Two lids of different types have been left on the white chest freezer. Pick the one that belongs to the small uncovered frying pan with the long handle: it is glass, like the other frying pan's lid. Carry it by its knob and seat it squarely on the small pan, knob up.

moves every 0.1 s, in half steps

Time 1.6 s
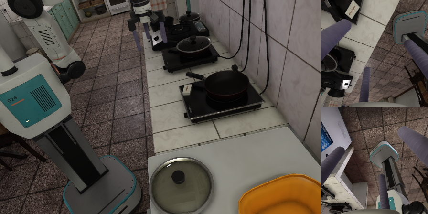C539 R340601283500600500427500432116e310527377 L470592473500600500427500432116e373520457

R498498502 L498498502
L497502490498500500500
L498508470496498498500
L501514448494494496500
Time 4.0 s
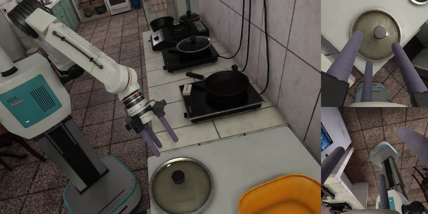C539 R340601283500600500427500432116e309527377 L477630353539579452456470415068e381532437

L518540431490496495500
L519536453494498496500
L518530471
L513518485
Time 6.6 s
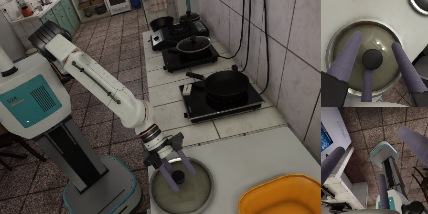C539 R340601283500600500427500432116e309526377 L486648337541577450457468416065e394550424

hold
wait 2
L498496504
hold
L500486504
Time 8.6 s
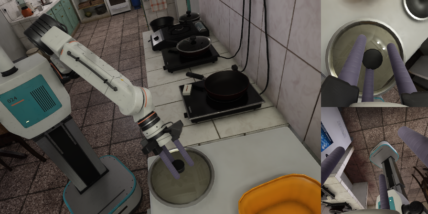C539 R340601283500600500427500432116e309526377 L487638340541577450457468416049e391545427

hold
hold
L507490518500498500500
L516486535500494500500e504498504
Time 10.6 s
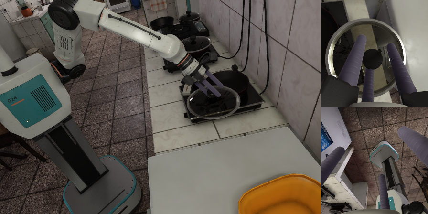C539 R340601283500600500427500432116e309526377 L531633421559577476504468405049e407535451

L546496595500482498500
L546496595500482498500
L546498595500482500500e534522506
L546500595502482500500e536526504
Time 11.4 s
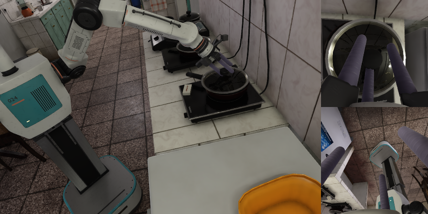C539 R341601283500600500427500432116e309527377 L551636459563577490525468409049e422542461

L517514543
L510512527500498498500
L503504512
hold
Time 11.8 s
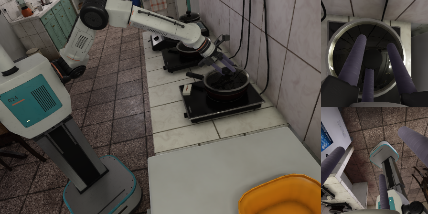C539 R341601283500600500427500432116e309527377 L554639465564577491526468409049e426544465

hold
hold
hold
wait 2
L494494498
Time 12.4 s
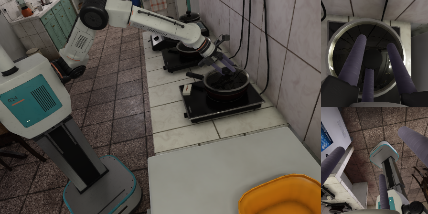C539 R341601283500600500427500432116e309527377 L554639465564577491526468409049e426544465

hold
L496494498
hold
hold
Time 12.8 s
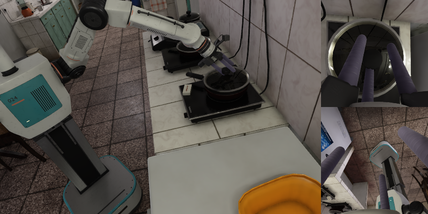C539 R340601283500600500427500432116e309527377 L554639464564577491526468409049e426544464

L496504500
L494512500
L494514500
L496510500
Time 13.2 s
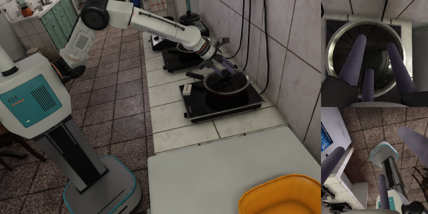C539 R341601283500600500427500432116e309527377 L554642464564577491526468409049e426545465

L496508500
L496506500
L496504500
L494502500
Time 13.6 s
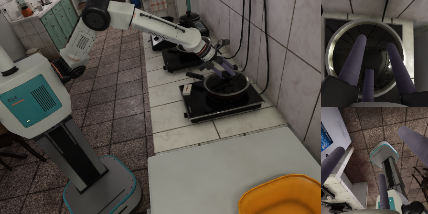C539 R340601283500600500427500432116e309527377 L554644464564577492526468409049e427546465

hold
hold
L498502500
hold
L496496500500500500500
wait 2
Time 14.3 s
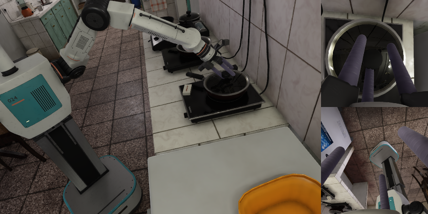C539 R341601283500600500427500432116e309527377 L554644464564577492526468409049e427546465

hold
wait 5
L496496500500500500518
hold
hold
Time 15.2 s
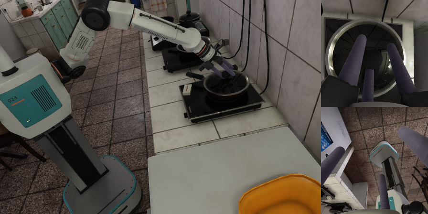C539 R340601283500600500427500432116e309527377 L554644464564577492526468409050e427546465

hold
hold
hold
L496496500
L486486503
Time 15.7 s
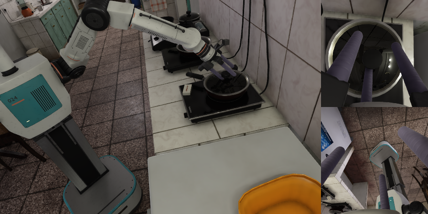C539 R341601283500600500427500432116e309527377 L553644464564577492527468409067e427546465

L472474504500500500540
L454456505500500500540
L438442508500500500540
L428434510500500500524
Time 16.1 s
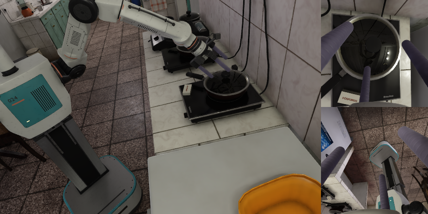C539 R340601283500600500427500432116e309527377 L543634465564577492526468409109e418537466

L425434511
L428442510
L438452510
L452464507
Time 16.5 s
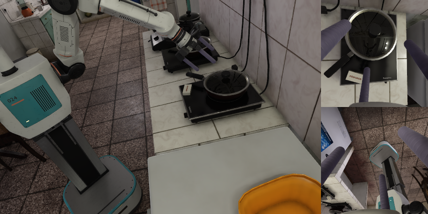C539 R340601283500600500427500432116e309527377 L529622467564576491526468409116e403526467

L464472504
L480484503
hold
hold
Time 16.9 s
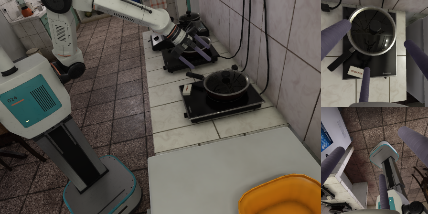C539 R340601283500600500427500432116e310527376 L525620468564577492526468409116e398524467

hold
hold
hold
hold
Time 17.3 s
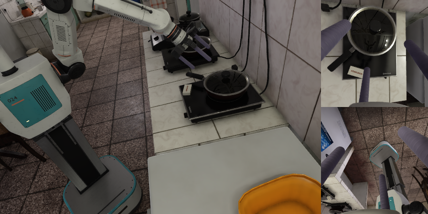C539 R340601283500600500427500432116e309527377 L526620468563577492526468409116e398524467

hold
hold
hold
hold
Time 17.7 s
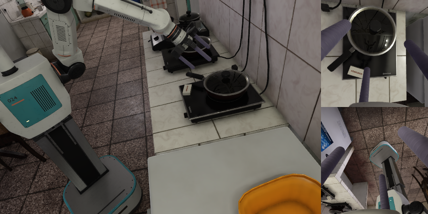C539 R340601283500600500427500432116e309527377 L526620468563577492526468409116e398524467

done
